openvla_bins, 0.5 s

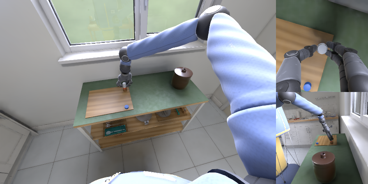R -123 -64 929, -14 42 90, 90 -31 29, 24, tips 0 -26 177, 15 21 178, -15 20 179. Camera 712, 0 -69 -72

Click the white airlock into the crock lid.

128 128 128 128 128 128 11 128 142 122 128 117 124 128 117 124
